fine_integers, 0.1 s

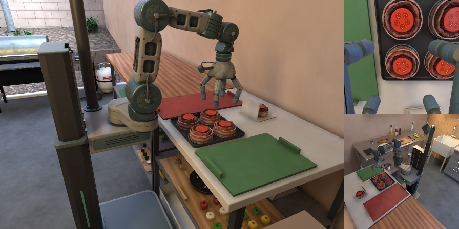R 427 -170 175, 1 0 -100, 70 71 0, 109, tips 0 -64 158, 64 0 157, 0 64 157, -64 0 157. Base. Camera -99 -903 527, 35 83 -44, 92 -39 1
42683,-17024,17530,11906,28971,-10,10924,0,-6434,15752,6418,0,15746,0,6390,15747,-6375,0,15724,0,0,0

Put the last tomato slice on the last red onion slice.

40762,-16956,19607,11931,29056,-38,10915,0,-6386,15706,6395,0,15734,0,6434,15746,-6357,0,15760,2,1,-1
